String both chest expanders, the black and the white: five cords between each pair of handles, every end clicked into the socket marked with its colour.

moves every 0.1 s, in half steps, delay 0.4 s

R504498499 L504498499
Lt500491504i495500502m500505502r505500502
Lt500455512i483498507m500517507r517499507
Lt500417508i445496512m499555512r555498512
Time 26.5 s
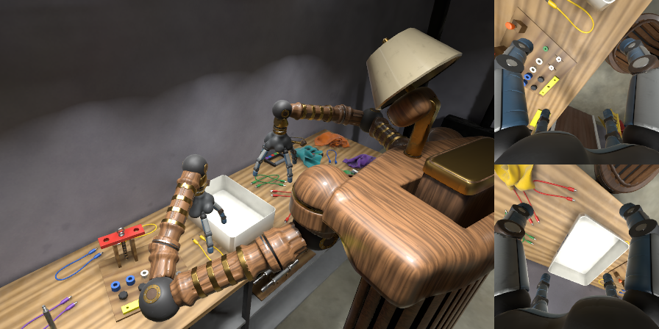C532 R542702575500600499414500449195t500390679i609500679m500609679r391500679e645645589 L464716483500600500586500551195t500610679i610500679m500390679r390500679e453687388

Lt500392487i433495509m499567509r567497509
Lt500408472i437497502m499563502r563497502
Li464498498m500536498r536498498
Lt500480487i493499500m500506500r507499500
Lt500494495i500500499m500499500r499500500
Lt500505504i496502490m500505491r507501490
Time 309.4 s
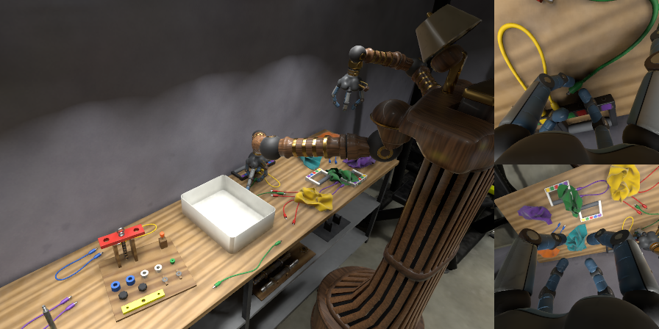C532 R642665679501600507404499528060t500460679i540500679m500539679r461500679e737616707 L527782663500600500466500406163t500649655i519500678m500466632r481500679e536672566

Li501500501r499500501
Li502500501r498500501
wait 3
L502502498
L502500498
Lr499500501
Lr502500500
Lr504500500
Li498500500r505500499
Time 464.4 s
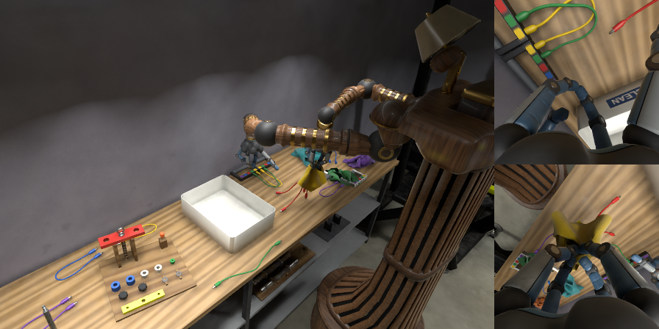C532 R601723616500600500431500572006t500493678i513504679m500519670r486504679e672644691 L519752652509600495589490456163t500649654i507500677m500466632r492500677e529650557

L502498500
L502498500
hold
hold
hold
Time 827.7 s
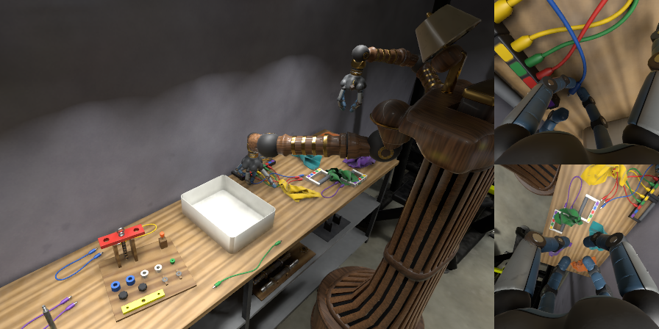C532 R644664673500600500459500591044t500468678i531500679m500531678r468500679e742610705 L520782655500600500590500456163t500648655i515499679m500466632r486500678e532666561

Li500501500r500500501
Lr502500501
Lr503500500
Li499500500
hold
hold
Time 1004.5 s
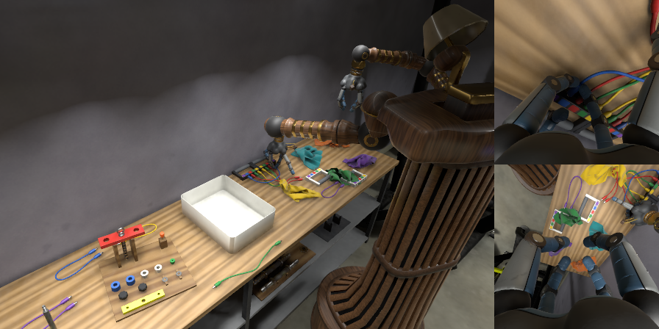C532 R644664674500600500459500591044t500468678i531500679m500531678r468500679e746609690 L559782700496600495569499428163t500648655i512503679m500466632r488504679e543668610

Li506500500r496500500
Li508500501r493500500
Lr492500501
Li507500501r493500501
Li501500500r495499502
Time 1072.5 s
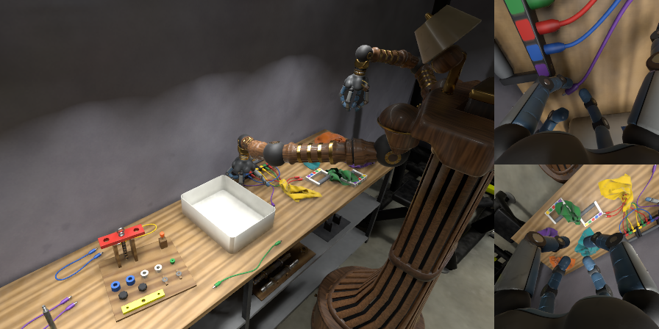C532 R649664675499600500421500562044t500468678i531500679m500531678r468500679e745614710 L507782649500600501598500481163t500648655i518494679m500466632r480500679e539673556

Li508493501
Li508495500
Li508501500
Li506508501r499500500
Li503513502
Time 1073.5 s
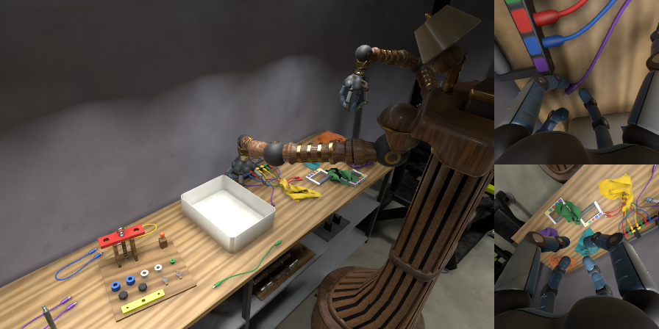C532 R648664675500600500421500562044t500468678i531500679m500531678r468500679e745614710 L507782649500600500598500482163t500648655i525493679m500466632r480500679e539673556

Li498487498
Li503493500
Li505501501
Li505503501
Li503505501
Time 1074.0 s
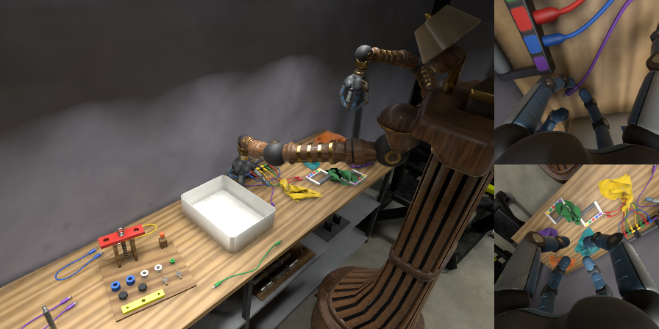C532 R649664675499600500421500562044t500468678i531500679m500531678r468500679e745614710 L507782649500600500598500482163t500648655i515496679m500466632r480500679e539673556

L502496498i502504500
L500486498i501505500
L498474498i501505500
L498462498e495480509
L496458499i500503500e495476507
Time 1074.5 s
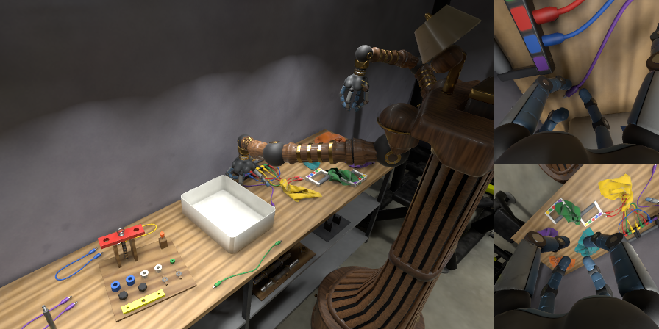C532 R649664675500600500421500562044t500468678i531500679m500531678r468500679e745614710 L507782649500600500598500482163t500648655i519492679m500466632r480500679e539673556

L496460499
L498470498
L500482498
L502494498
hold
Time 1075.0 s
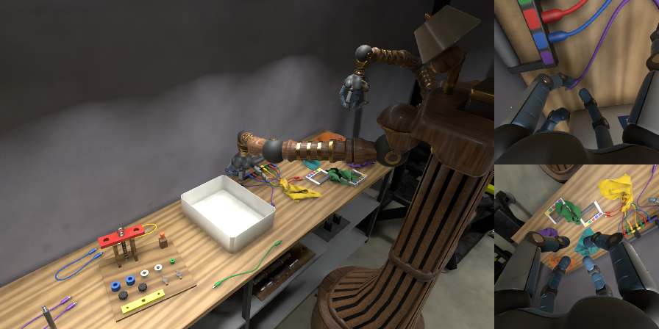C532 R649664675500600500421500562044t500468678i531500679m500531678r468500679e745614710 L506774649500600500598500482163t500648655i520499679m500466632r480500679e537668555

hold
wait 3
L500508498500498500500
L498518498
L496530499500496500500
L493536497500494500500
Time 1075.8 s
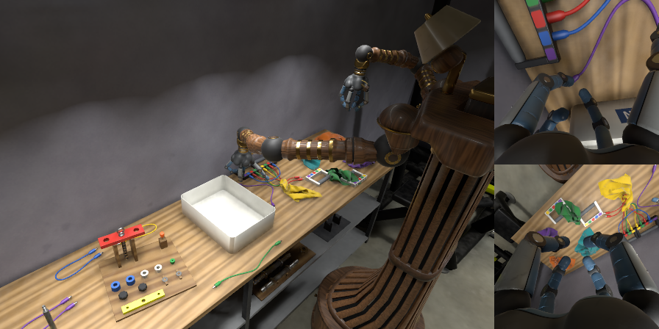C532 R648664675500600500421500562044t500468678i531500679m500531678r468500679e745614710 L506771649500600500598500482163t500648655i520500679m500466632r480500679e537666554

L495536497
L498528498500498502500e513514520
L502518498
L502508498
L502504498
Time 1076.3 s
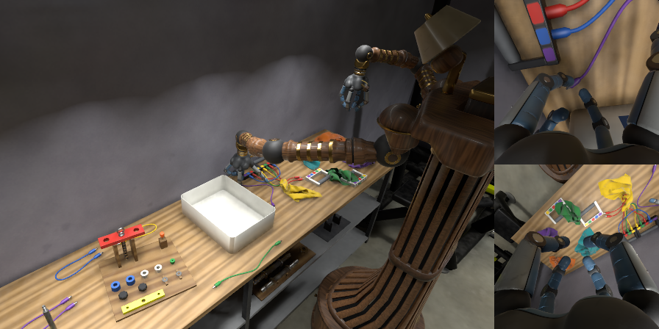C532 R648664675500600500421500562044t500468678i531500679m500531678r468500679e745614710 L505778649501600500599499485163t500648655i520500679m500466632r480500679e539672557

hold
Li500500501r500499501
hold
Lr501499501
Li501501501
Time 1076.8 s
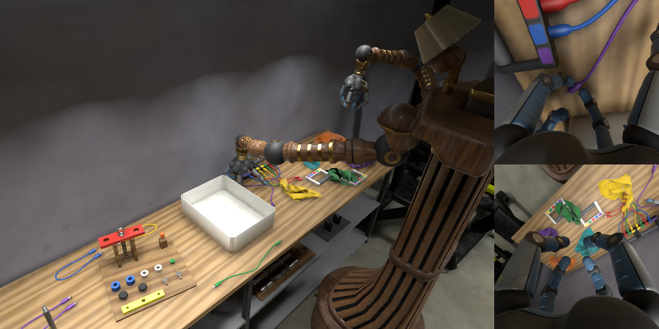C532 R649664675499600500421500562044t500468678i531500679m500531678r468500679e745614710 L504782649500600500599500486163t500648655i520500679m500466632r480500679e540673558

hold
hold
Li486500493r515500493
hold
hold
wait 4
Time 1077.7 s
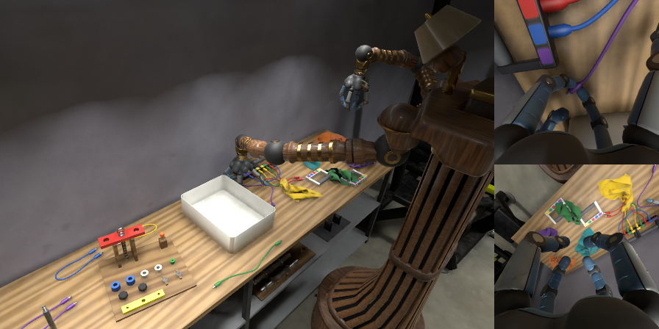C532 R648664675500600500421500562044t500468678i531500679m500531678r468500679e745614710 L504782649500600500599500486163t500648655i515500677m500466632r486500677e540673558

hold
hold
L502490498
L502482498
L502480498
L502482498
L502486498
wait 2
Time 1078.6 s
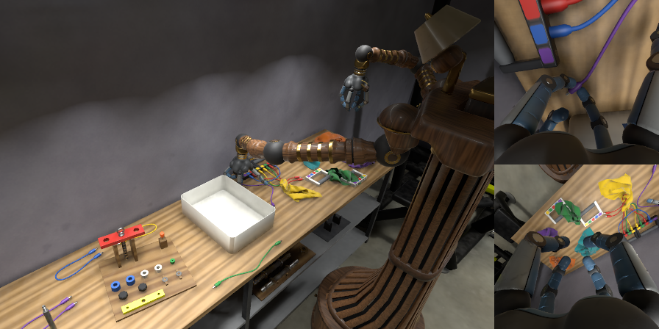C532 R648664675500600500421500562044t500468678i531500679m500531678r468500679e745614710 L504781649500600500599500486163t500648655i515500677m500466632r486500678e539672557

hold
hold
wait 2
L502486498
L502474500502498500500
L505470509504488499500
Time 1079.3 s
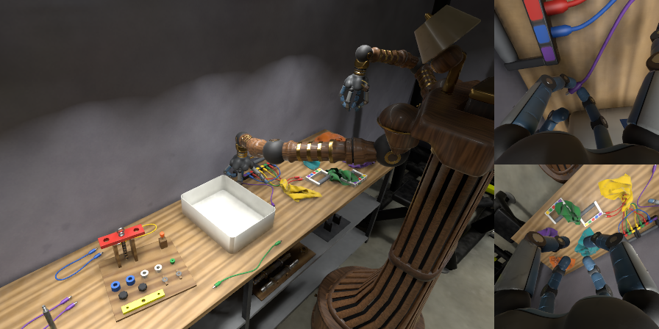C532 R648664675500600500421500562044t500468678i531500679m500531678r468500679e745614710 L504778649500600500599500486163t500648655i515500677m500466632r486500678e539671556

L513476518506478501500
L516488524506470501500e504494516
L516496528508466501500e507502517
L517498530510466501500e506508515
L516500528510466502500
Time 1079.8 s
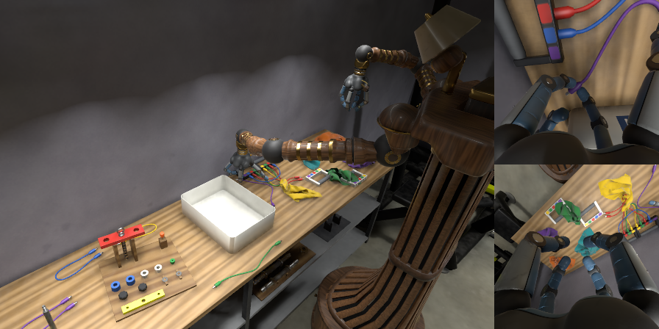C532 R648664675500600500421500562044t500468678i531500679m500531678r468500679e745614710 L505773650500600502600500492163t500648655i515500677m500466632r486500678e538669555

L518498528508466503500
L519498530510466501500
L519500530510466501500
L516500526508468503500
L511504519507478503500
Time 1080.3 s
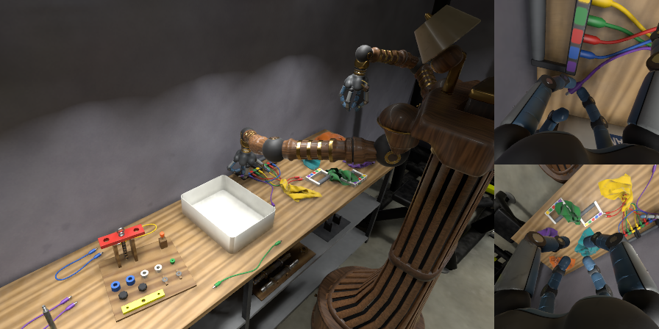C532 R648664675500600500421500562044t500468678i531500679m500531678r468500679e745614710 L509773659496600509597501525163t500648655i515500677m500466632r486500678e538668557

L505510509504490501500
hold
L502500498
hold
hold
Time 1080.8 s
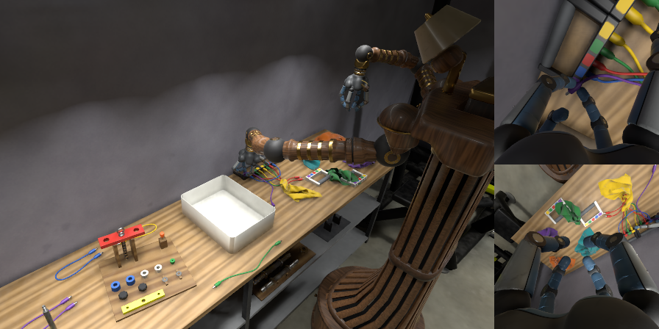C532 R649664675499600500421500562044t500468678i531500679m500531678r468500679e745614710 L513774666492599514586500550163t500648655i515500677m500466632r486500678e540670559

hold
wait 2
L502502498500494500500
L502504498502490500500e504498512
L502504498
L500502498502500502500
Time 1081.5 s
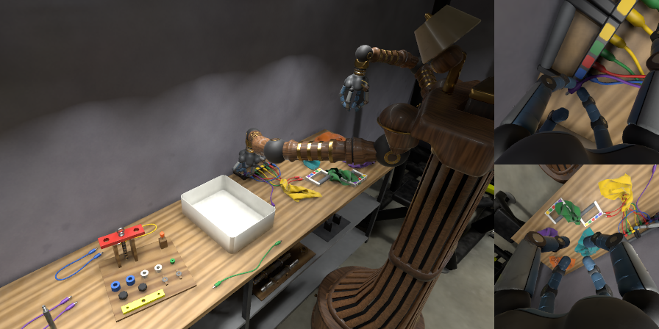C532 R649664675499600500421500562044t500468678i531500679m500531678r468500679e745614710 L513775667492599515586500550163t500648655i515500677m500466632r486500678e540671559

L502504498504500501500
L502504498504500501500
L502506498502500502500
L502508498502500502500
hold
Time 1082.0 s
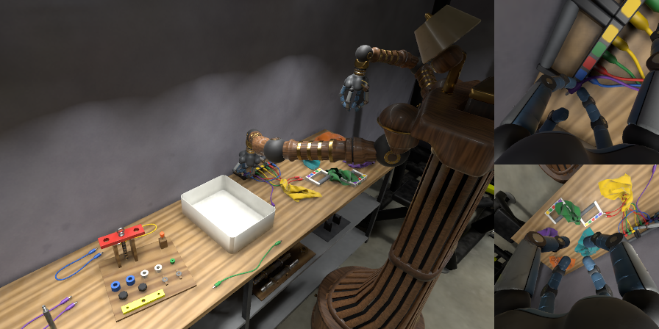C532 R649664675499600500421500562044t500468678i531500679m500531678r468500679e745614710 L513776667491598516584499554163t500648655i515500677m500466632r486500677e540671558

hold
L502508498
hold
L502508498
hold
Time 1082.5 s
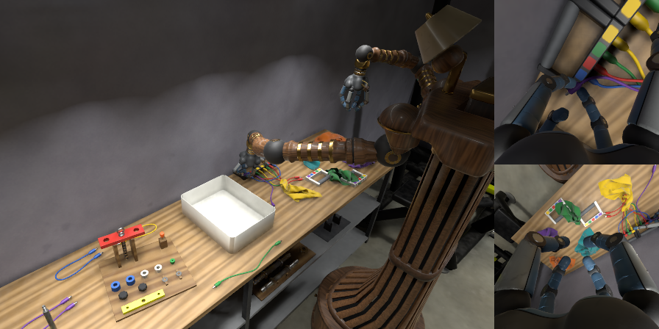C532 R649664675499600500421500562044t500468678i531500679m500531678r468500679e745614710 L513776667490598518584499554163t500648655i515500677m500466632r487500677e539671557

hold
L502510498
L502512498
hold
hold
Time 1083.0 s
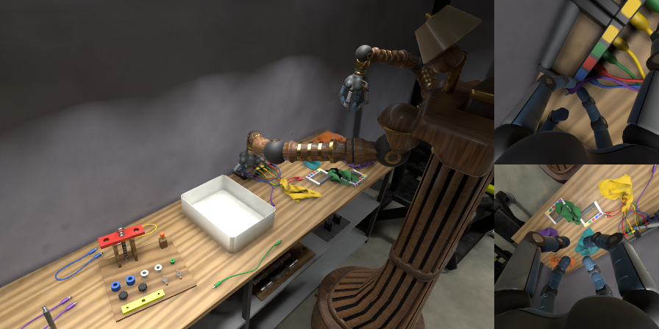C532 R649664675499600500421500562044t500468678i531500679m500531678r468500679e745614710 L513776667490598518584499554163t500648655i515500677m500466632r487500677e539671557

hold
L501510496507500503500
L503512495511500506500
L503512495509500505500
hold
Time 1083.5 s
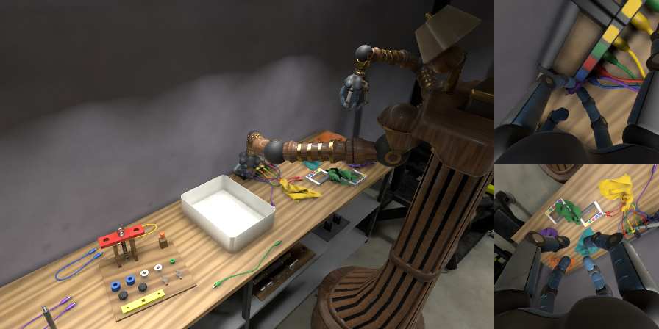C532 R649664675499600500421500562044t500468678i531500679m500531678r468500679e745614710 L513776667490598518584499554163t500648655i516500678m500466632r488500677e539672557

hold
hold
L502502498
L501494496
L501488496
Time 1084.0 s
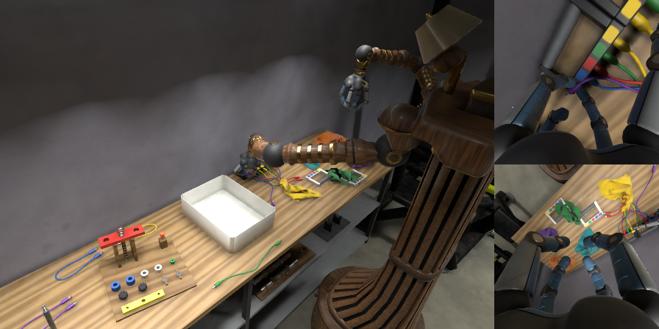C532 R649664675499600500421500562044t500468678i531500679m500531678r468500679e745614710 L513777667486596524584498554163t500648655i517500678m500466632r488500676e538672553

L502482498
L502484498
hold
hold
hold
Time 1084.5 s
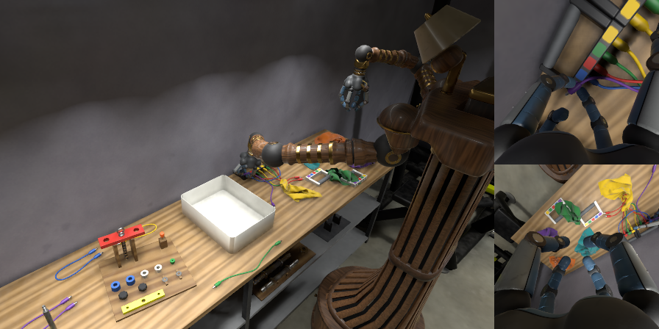C532 R648664675500600500421500562044t500468678i531500679m500531678r468500679e745614710 L513775667486596524584498554163t500648655i516500678m500466632r487500677e538672552

hold
hold
hold
L502500498496500499500
L502502498492502497500
L502504498491502495500
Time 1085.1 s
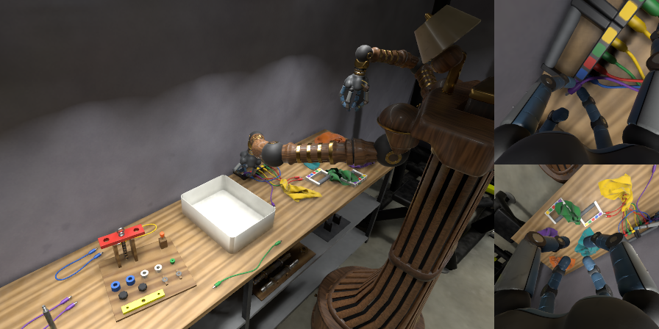C532 R648664675500600500421500562044t500468678i531500679m500531678r468500679e745614710 L513774667487596524584498554163t500648655i516500678m500466632r487500678e537671552

L504504497491500495500
hold
hold
hold
hold
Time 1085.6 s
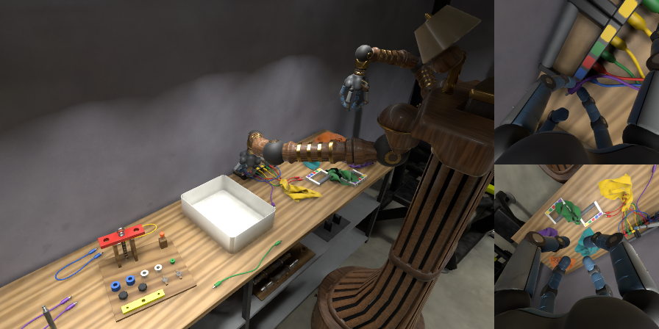C532 R649664675500600500421500562044t500468678i531500679m500531678r468500679e745614710 L513775666489598519585499553163t500648655i516500678m500466632r487500678e538671555

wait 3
L502502498500502500500
L502504498502502502500
L502506498
L501506496504500501500
L499504496504500501500
